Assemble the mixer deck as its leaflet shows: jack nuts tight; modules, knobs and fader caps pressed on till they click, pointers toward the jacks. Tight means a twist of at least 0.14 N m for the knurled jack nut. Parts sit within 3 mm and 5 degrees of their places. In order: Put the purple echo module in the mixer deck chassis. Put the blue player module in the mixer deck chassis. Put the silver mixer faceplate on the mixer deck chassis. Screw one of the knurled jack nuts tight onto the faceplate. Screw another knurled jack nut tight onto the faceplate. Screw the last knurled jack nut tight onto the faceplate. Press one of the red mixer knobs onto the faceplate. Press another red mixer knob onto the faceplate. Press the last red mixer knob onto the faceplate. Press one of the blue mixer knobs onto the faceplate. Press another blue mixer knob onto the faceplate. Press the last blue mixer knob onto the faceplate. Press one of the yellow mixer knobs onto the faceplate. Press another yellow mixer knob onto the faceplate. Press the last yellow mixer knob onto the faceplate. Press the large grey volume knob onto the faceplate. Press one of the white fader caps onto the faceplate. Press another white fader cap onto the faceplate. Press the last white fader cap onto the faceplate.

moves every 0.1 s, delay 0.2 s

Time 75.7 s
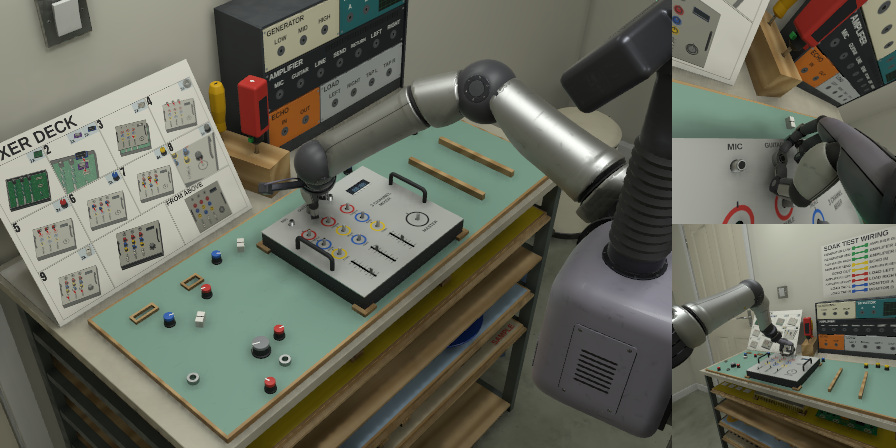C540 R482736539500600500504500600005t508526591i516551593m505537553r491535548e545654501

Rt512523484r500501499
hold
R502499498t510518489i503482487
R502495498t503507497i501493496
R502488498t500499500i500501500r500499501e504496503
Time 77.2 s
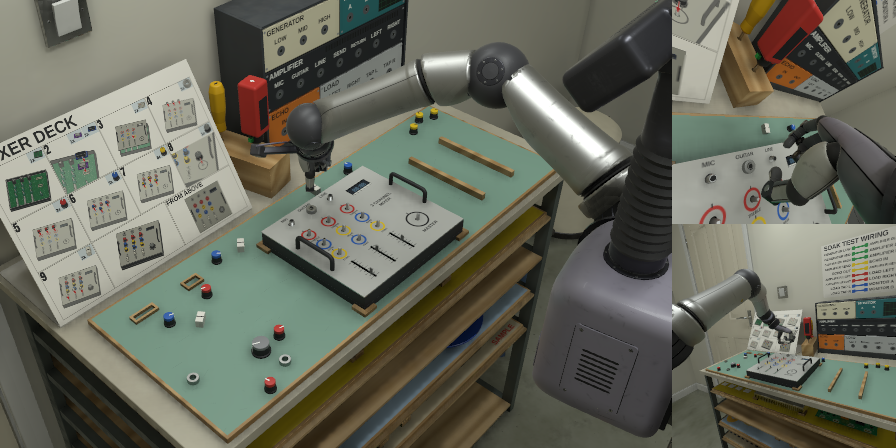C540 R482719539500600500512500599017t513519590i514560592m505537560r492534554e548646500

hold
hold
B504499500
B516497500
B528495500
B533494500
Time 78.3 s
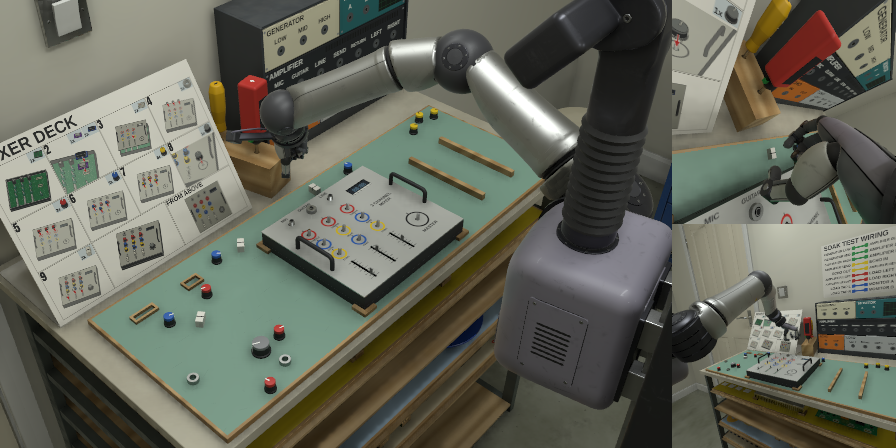C540 R472719548501600500512500599017t514519590i514560591m505536562r492534555e539645509

hold
hold
hold
hold
R498499492500496500500
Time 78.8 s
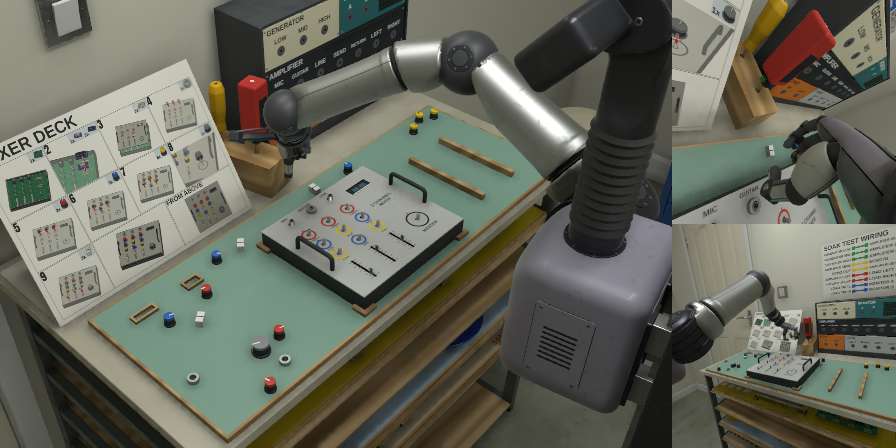C540 R473718547500600500511500599017t514519590i514560591m505536562r492534555e540645509

R495500483500490500500
R489499468500481500500
R485499453500472500500
R481498442500465500500e505484493
R479499436500461500500e504486493
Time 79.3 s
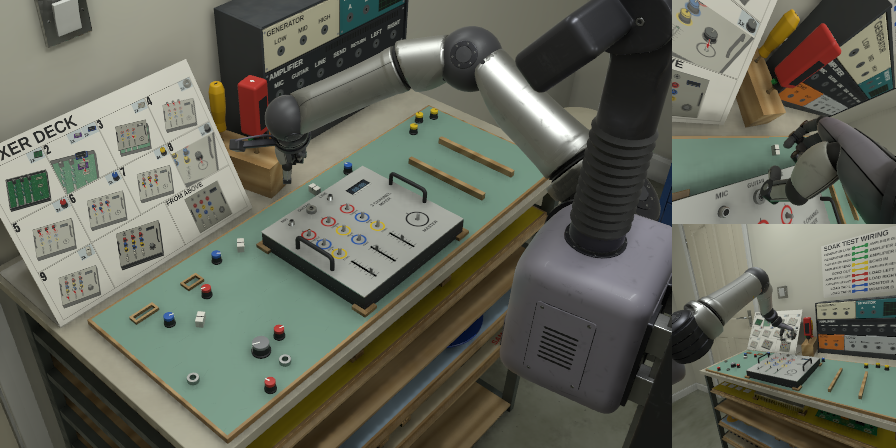C540 R471718541500600500499500600017t514519590i514560591m505536562r492534555e540644508

R478499434500460500500e502489493
R478499433500459500500e500491493
R478499433499459500500e498494493
R478500433499459500500e496498493
R478500433499459500500e493501493
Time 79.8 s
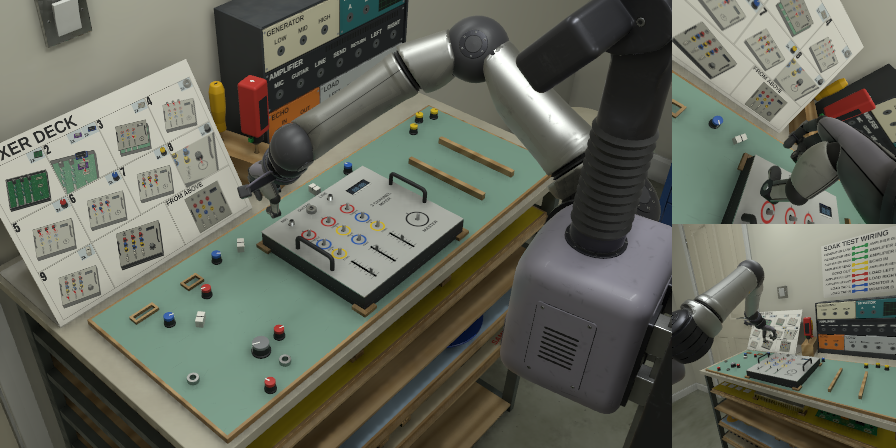C540 R462718516501600501447500585017t514519590i514560591m505536562r492534555e541638505

R477499433500459501500e491504493
R477499433500459501500e488507493
R477500433500459501500e486512494
R478502433499459500500
R478505434499459500500
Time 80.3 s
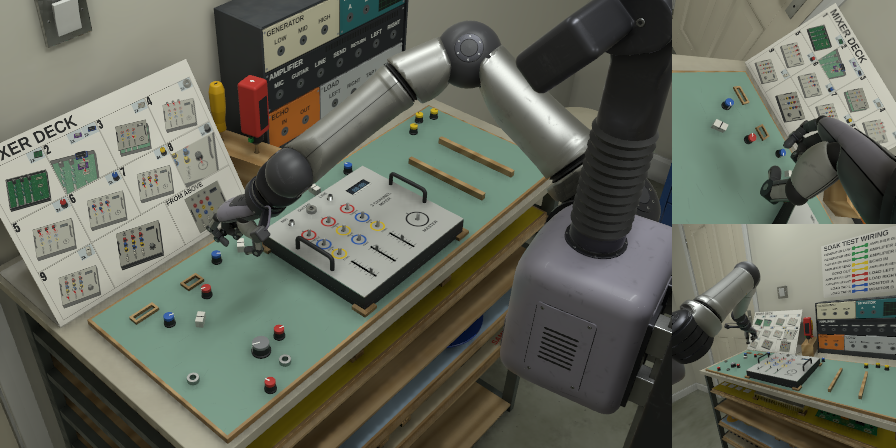C540 R453718489500600501409500542017t514519590i514560591m505536562r492534555e538638501

R478509435499459500500
R478515436500459500500
R480525440500458500500
R482534446500459501500
R486542459499466501500e479562491
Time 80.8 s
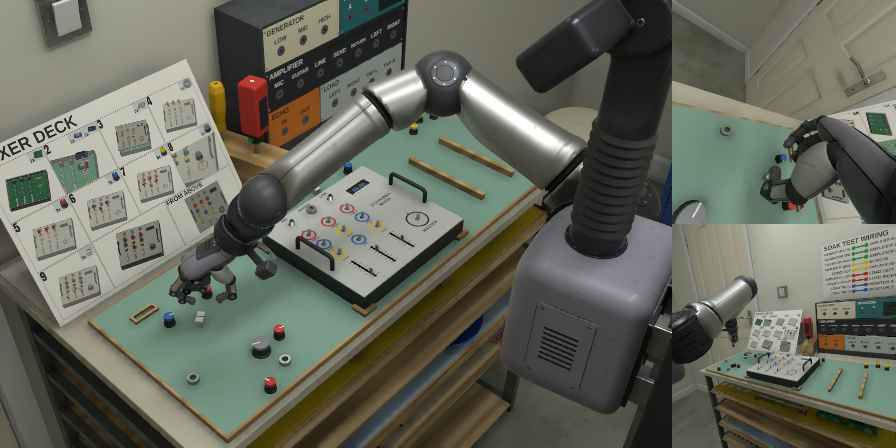C540 R444722463501600500401501485017t514519590i514560591m505536562r492534555e529648498

R490544471499474501500e485556490
R495538483e491542492
R498528492500492501500
R500515497
R501507499
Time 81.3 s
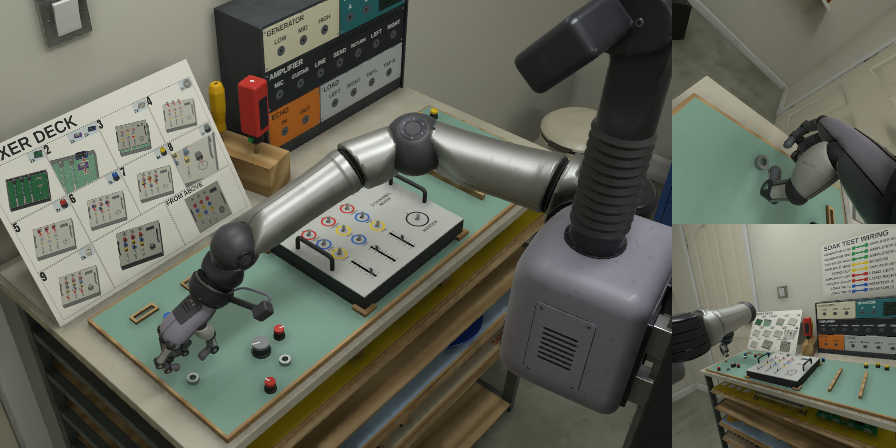C540 R438738449501600500415500448017t514519590i514560591m505536562r492534555e521670494

hold
hold
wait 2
R500505500
R500511500
R500514500
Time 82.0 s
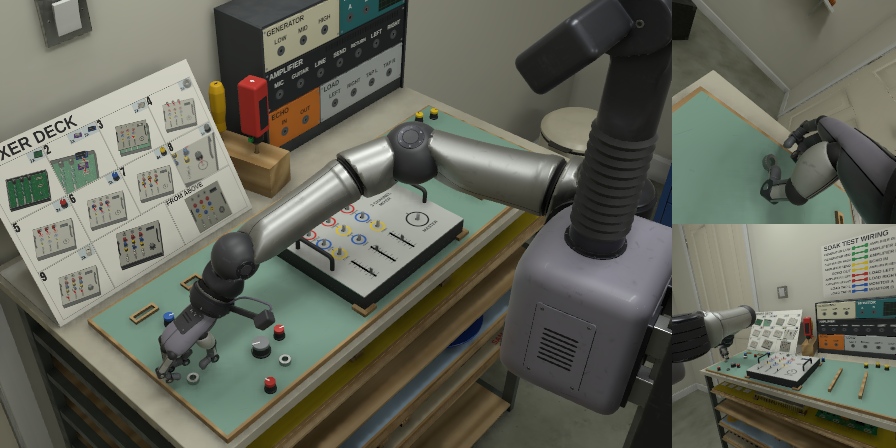C540 R439741448500600500415500447017t514519590i514560591m505536562r492534555e521673493

R500511500
R500507500
hold
R501501499
hold
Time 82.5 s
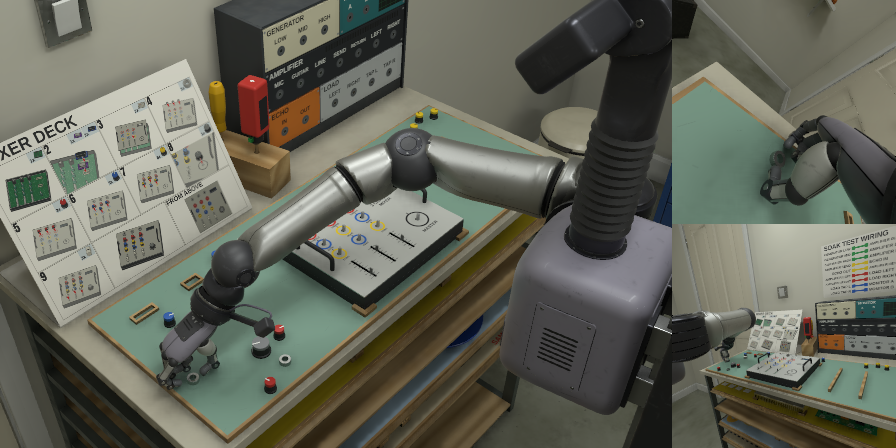C540 R438745449500600500415500447017t514519590i514560591m505536562r492534555e520676492

R501499499
hold
Rt501505500i501495500
hold
Ri500495500
Ri500495500
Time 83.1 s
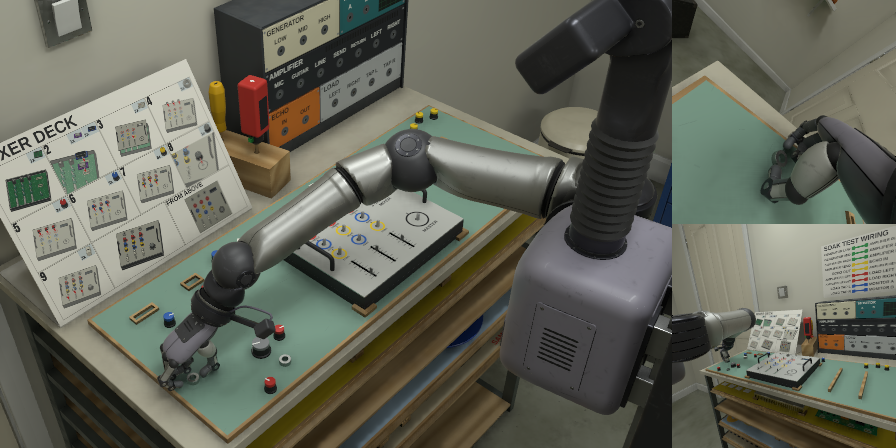C540 R438745448500600500415500447016t514520591i514559591m505536562r492534555e520676492

Rt500501500i500495500
Rt500502500i501495500
Rt499500499i500499499
Rt500503498i501497498m500500499r500500498
Rt501506497i501494496m500500497
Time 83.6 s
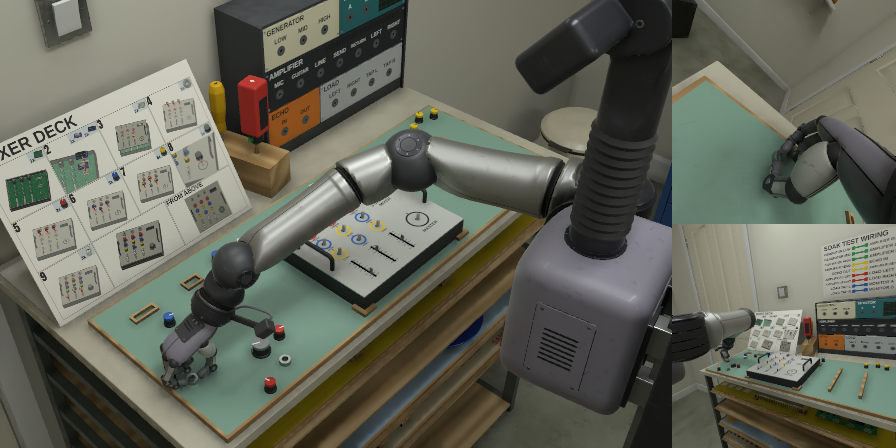C540 R438745448500600500415500447008t515524591i515552592m505536562r492534555e520676492

Rt501507497r500500497
Rt501507497i501492497m500500497
Rm500500497r500500498
Rt501505499i501495499r500500498
Rt501502499i501497499m500500497r500500498
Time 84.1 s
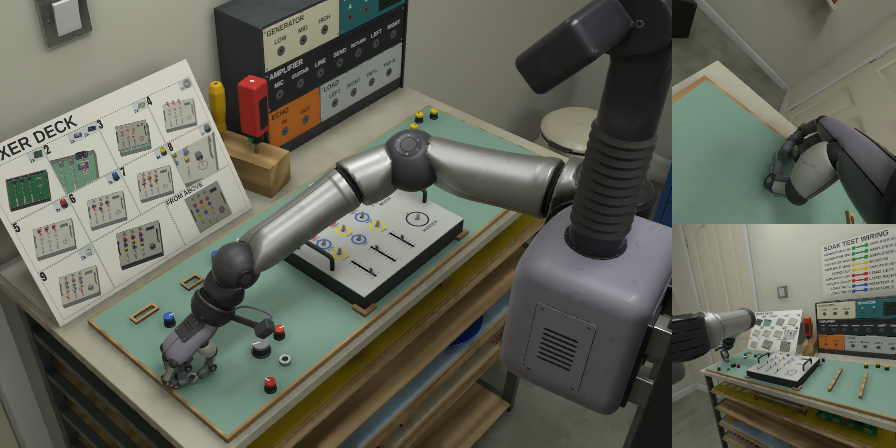C540 R438745449500600500415500447007t514525590i515552591m505537559r492534552e520676492

Rr500500498
Rt500503499r500501498
R501498500m500501499
R501490501
R503479504
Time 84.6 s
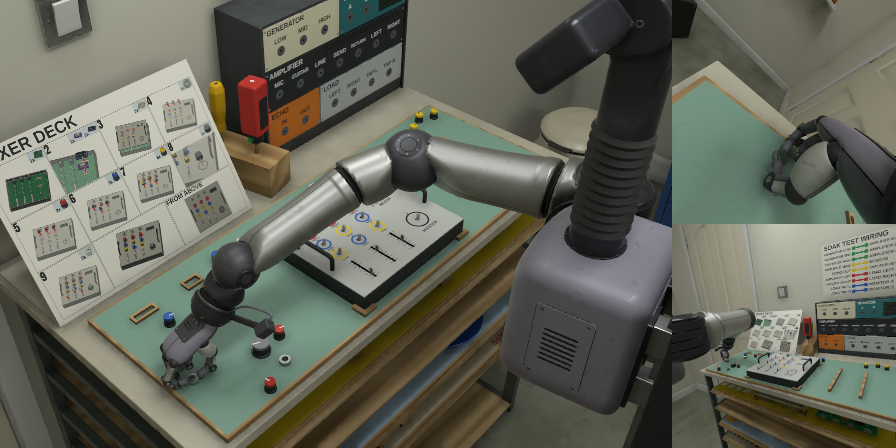C540 R438745448500600500415500447007t515525590i515552592m505537555r492534549e520676492

R509464517500498500500
R518454533500496500500
R528455553500492500500e533481549
R536464566500490499500i500495498r500501500e543491555
R541477575500488499500t501504498m500500499r500501499e549503555
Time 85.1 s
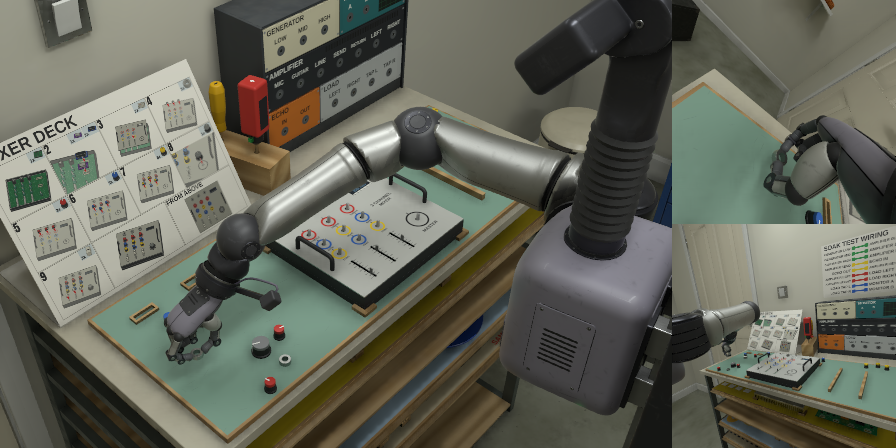C540 R442734455500600500417500445007t514525590i515552592m505537554r492535549e523670498

R542487579500487499500t501505498i501494497e551509549
R543494581500487500500t501506497i501494497r500501499e552513543
R544497581500487500500t501507497i501493497m500500499e550515536
R544499582500487500500
R544500582500487499500r500500499
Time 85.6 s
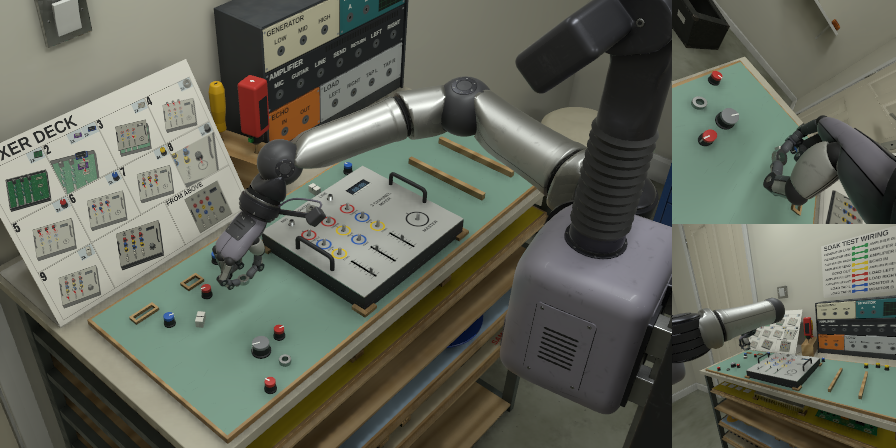C540 R457726486500600500427500432007t515525590i515551591m505537554r492536548e542669518

R543500582500487499500
R543500581500487499500e527509512
R543502581500487500500e519509508
R543505579500487500500e512509504
R539508572500488500500e502510500
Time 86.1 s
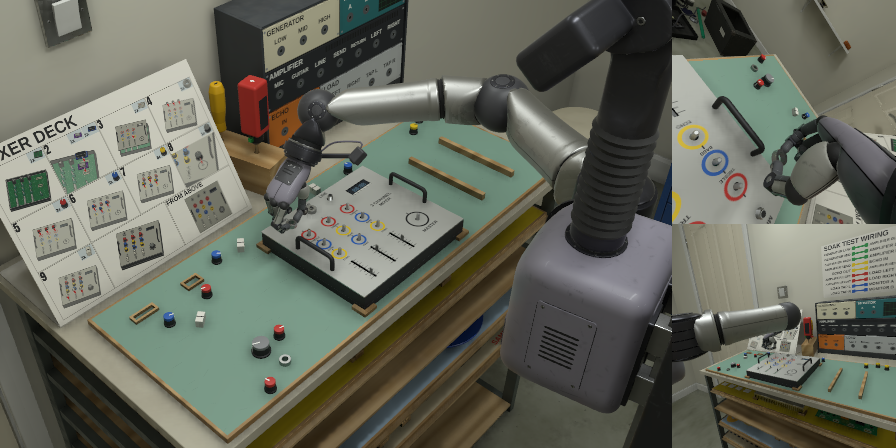C540 R475726519500600500440500420007t515525590i515551592m505537553r492536547e558673528

R533512561500490499500
R523515542500493499500
R514515525
R507510511
R503505504t501505498i501495498
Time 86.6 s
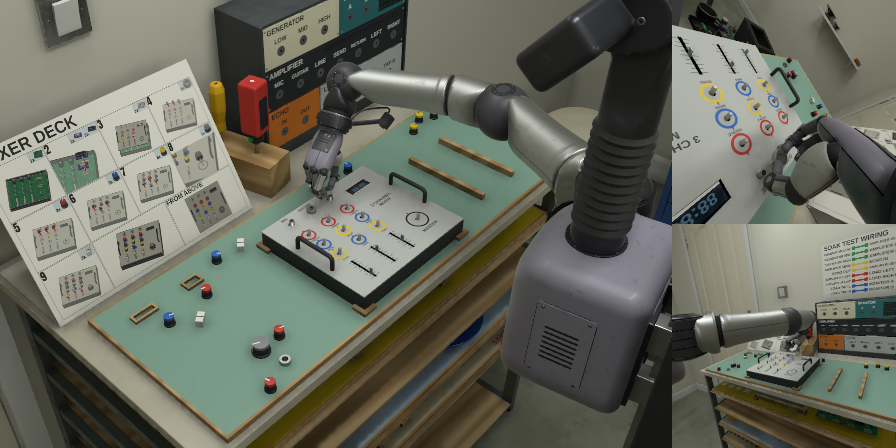C540 R488730544500600499452499412007t515525590i515551592m505537553r492536547e559678528

Rt501503499i501497499
Rm500500501r500500501
R500499499501500500500
hold
hold
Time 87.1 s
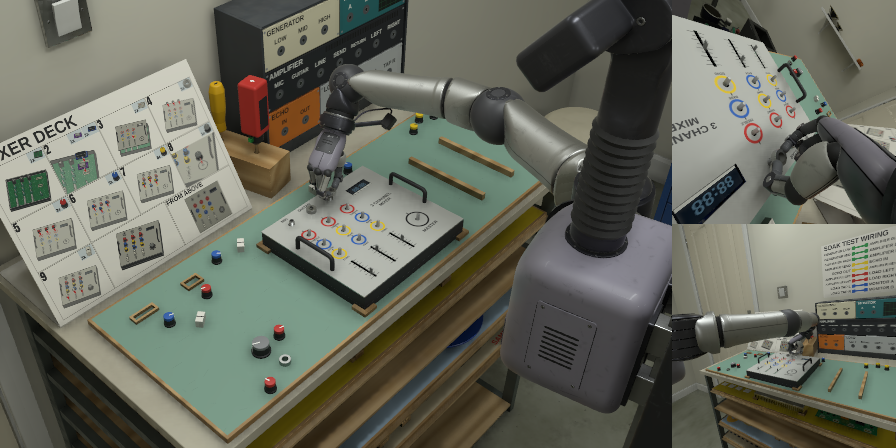C540 R490733547500600500453500412007t515525591i515551592m505537553r492536547e558679527

hold
R499501499
R498502500
R498504499
R499504499
R500504499
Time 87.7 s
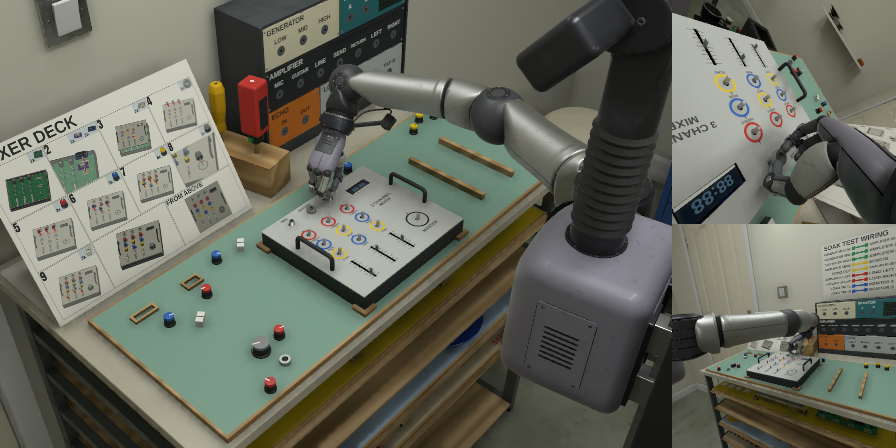C540 R490733547500600500453500412007t515525591i515551592m505538554r492536548e557679527

R500503499
R500502499
hold
hold
hold
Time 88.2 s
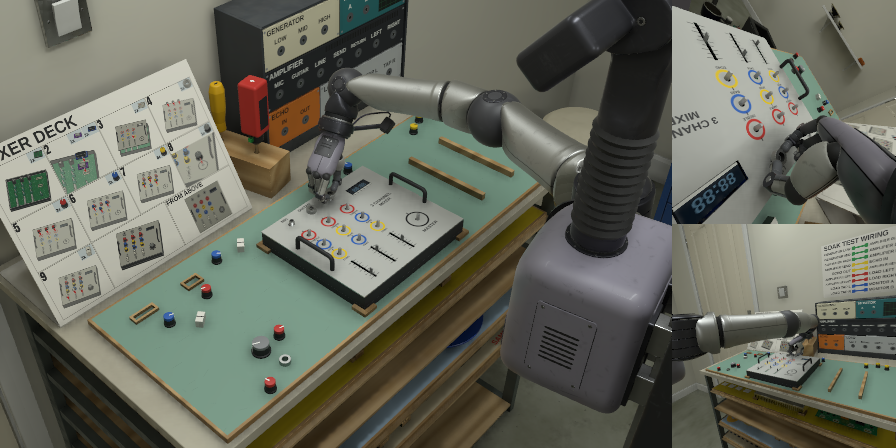C540 R489735547500600500453500412007t515525591i516551592m505538554r492536548e556680527

R500501499500519500500
R500503500500539500500
R501502500500555500500
R502500500500560500500e560490513
R502500500500561500500i500496498r500499501
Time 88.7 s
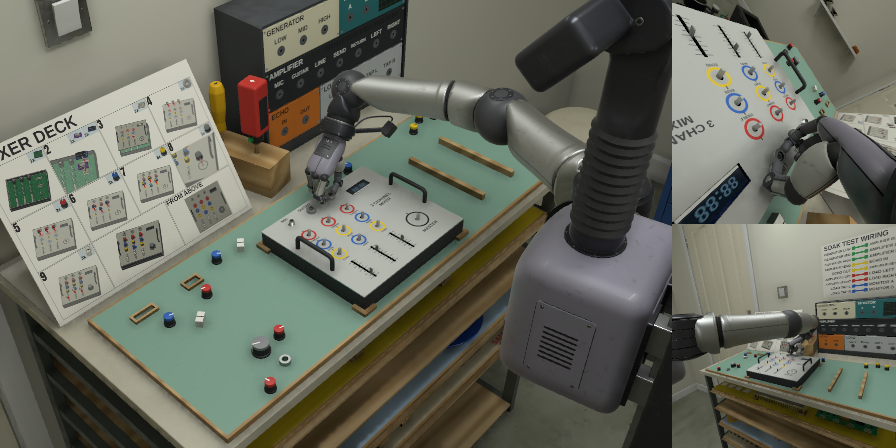C540 R489736548501600501439501420007t515525591i516551592m505538554r492536548e562679529

R501500500500558501500t501505498i500495498
R501499499500543502500r500500499
Rt501506497i501494497m500500499
Rt501507497i501493496
Rt501506498i501493497
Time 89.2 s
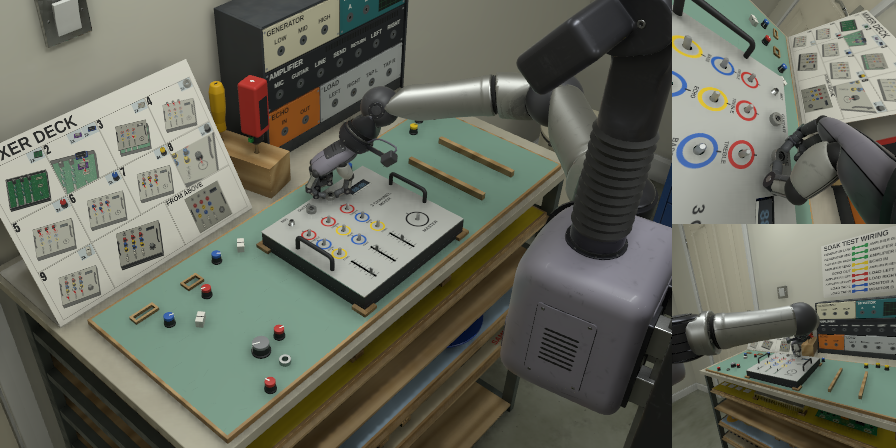C540 R490736548502600501402502483007t515525590i515551591m505538554r492535548e581674532

Rt501503499i501496498
Rt500502499i500497498
R504500495t500501499i500498499
R512500489t500501500i500499500
R516500489t500498500i500501500
R512500496t500497500i500501499
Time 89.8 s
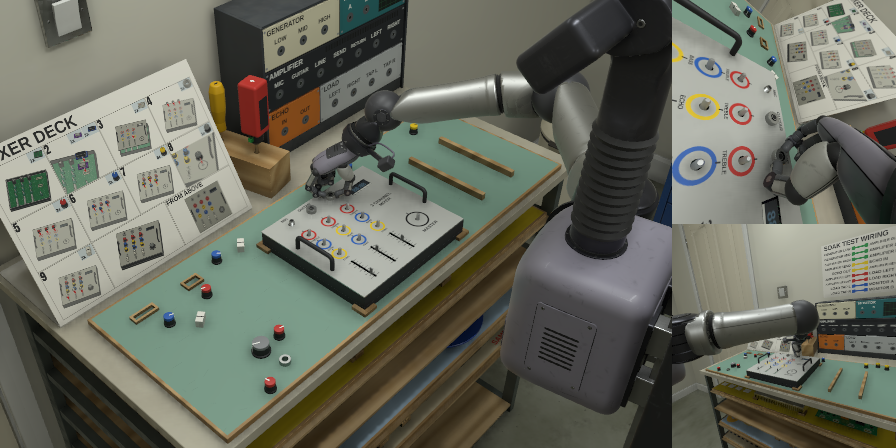C540 R490736548500600500400500496007t515525590i515552591m505537553r492536547e582673532

R506500507t500495500i500500498
R504499516t499494501i499504499m500500502r500499502
R501499519t499496501i499503499m500500505r500499504
R494499518t499498500m500499506r500498505
R485500510m500499506r500499505
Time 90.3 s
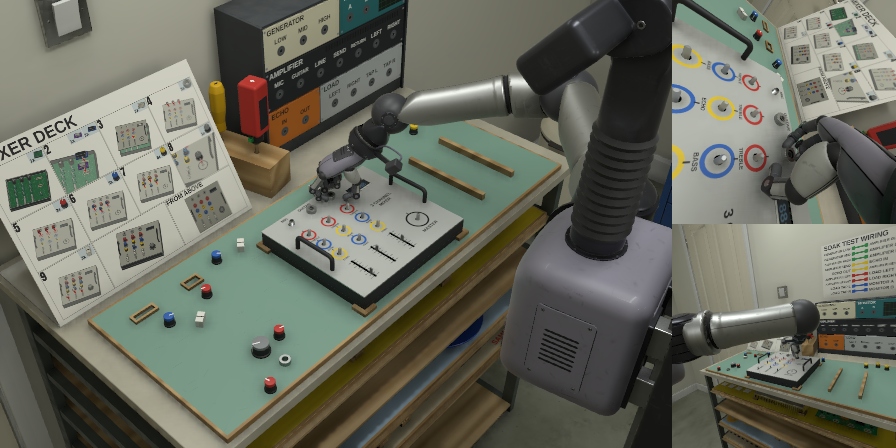C540 R493736547500600500400500495016t515521590i514560592m505537553r492536547e585673532

R477499501i500498499m500500504r500499504
R478498493i500499500m500500503r500500503
R489498488
R498499484
R498499480
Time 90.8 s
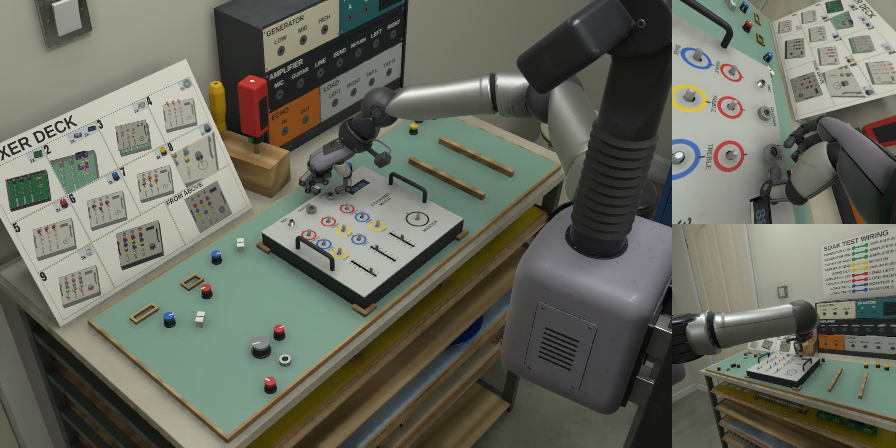C540 R488736551500600500400500496017t514519590i514560591m505537561r492534554e579673532

R499499479t504501500
R506499481
R514498488t505503499
R523499498
R522499505t500501500
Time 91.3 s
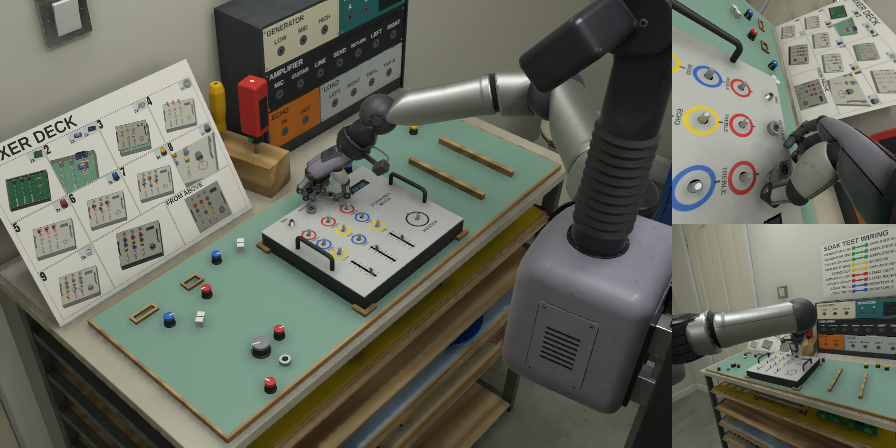C540 R487736545500600500400500496019t514517591i514560592m505536562r492534555e580671532

R511499511t499500500
R502499514
R501500517t499499500
R500500519
R493500516
